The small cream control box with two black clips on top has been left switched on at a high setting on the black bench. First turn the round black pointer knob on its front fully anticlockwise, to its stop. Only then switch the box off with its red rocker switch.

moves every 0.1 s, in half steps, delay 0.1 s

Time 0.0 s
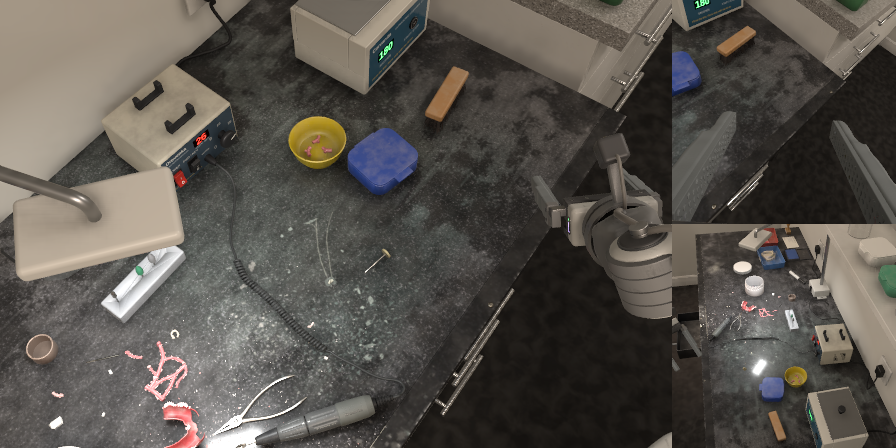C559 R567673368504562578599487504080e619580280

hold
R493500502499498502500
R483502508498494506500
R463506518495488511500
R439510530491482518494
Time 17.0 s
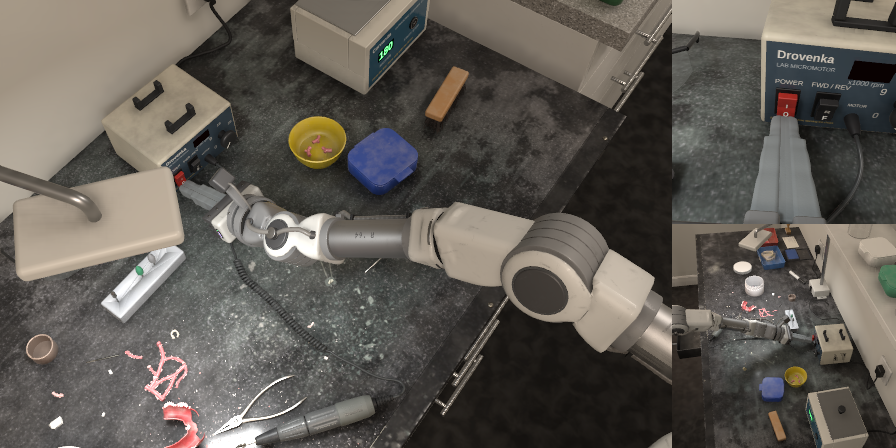C559 R438725400430541558564500577000e552659332

hold
hold
R510492495500502500500
R521484485500502500526
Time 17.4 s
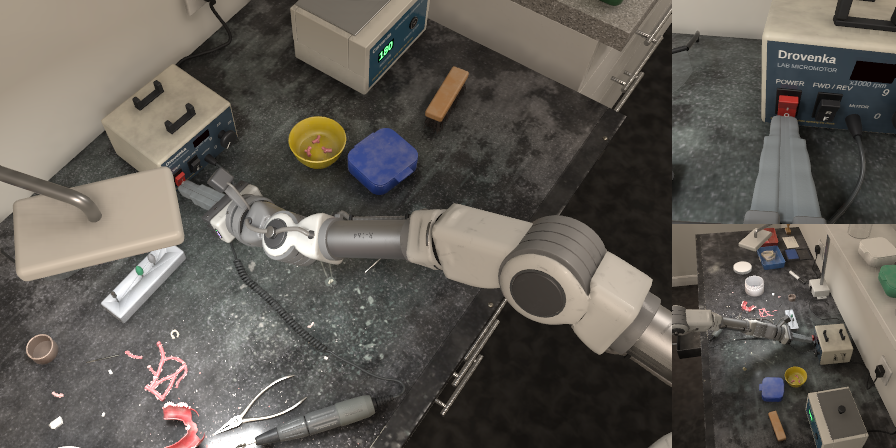C559 R438725400430541559564500577000e552659332

R536468471
R547454460500500500540
R552440457500500500540
R550436456500500500540
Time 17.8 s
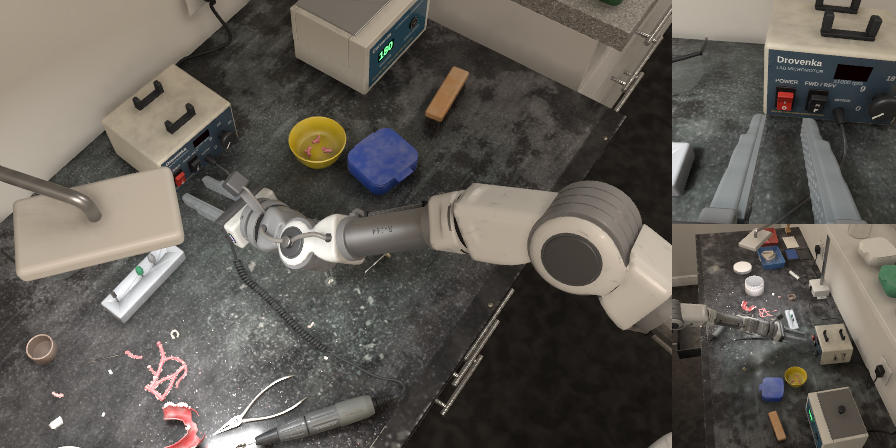C559 R447716393430541559564500577044e559642335

R545436461500500500535e544420500
R541440466500500500522e541428495
R530454476
R520470483
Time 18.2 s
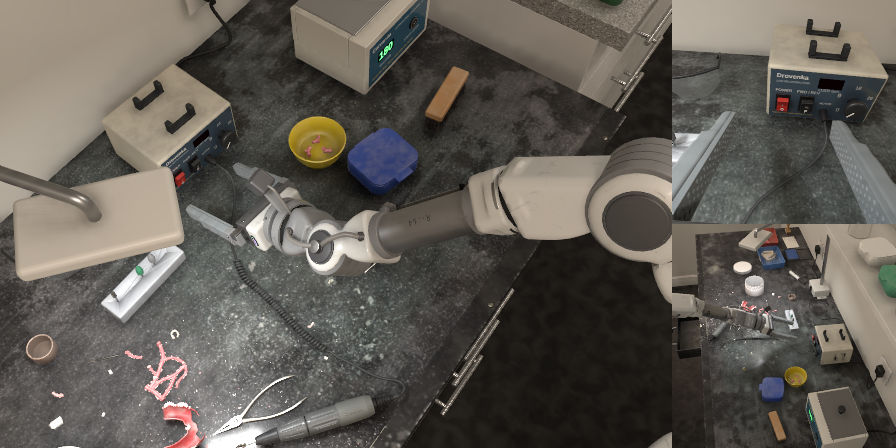C559 R455704386430540559564500577080e566628334

R508486494
hold
hold
R500500500
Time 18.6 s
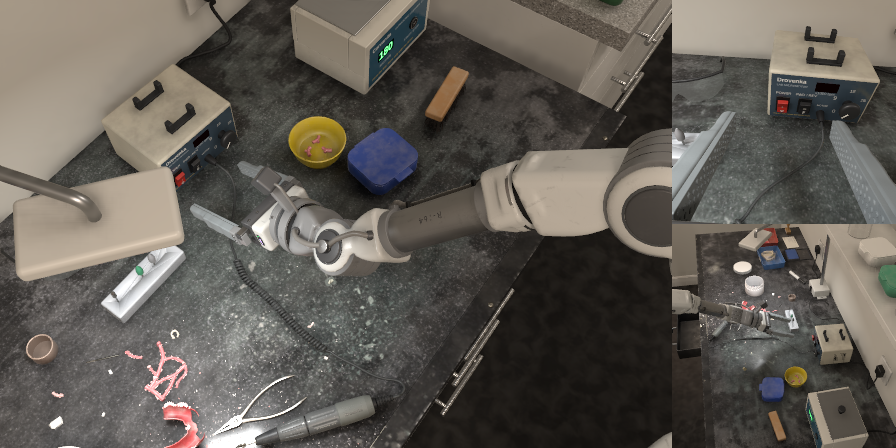C559 R456703386430540559564500577080e567626333

hold
hold
hold
hold
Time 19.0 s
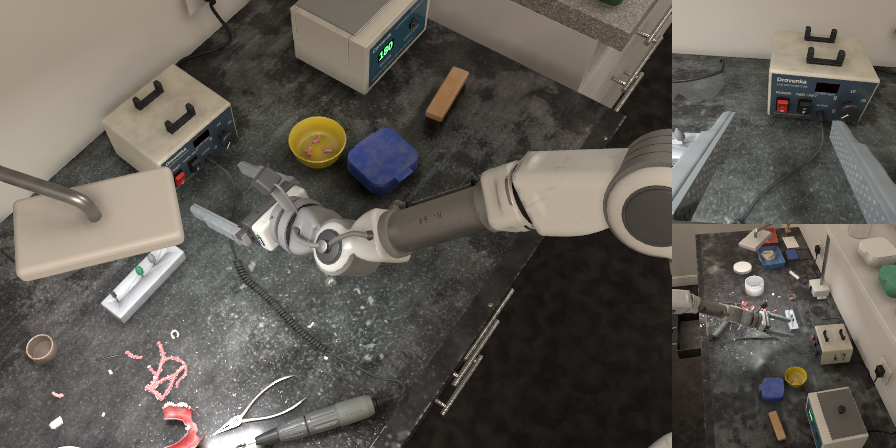C559 R456703385430541559564500577080e567626333

hold
hold
hold
hold
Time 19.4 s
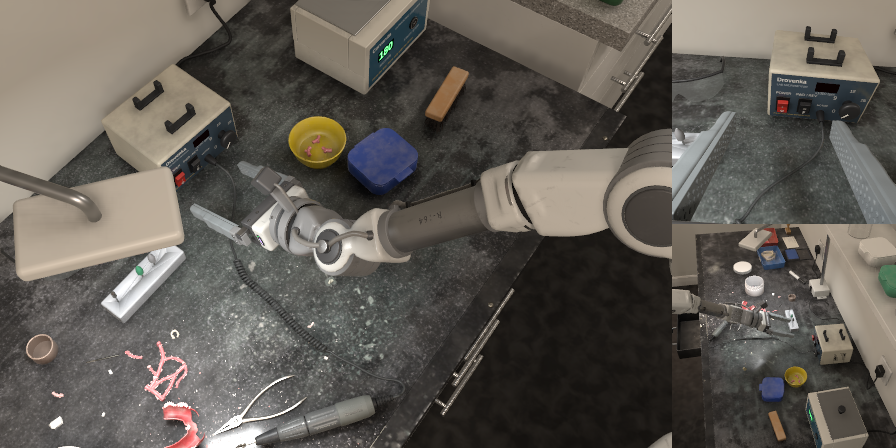C559 R456703385430541559564500577080e567626333

done
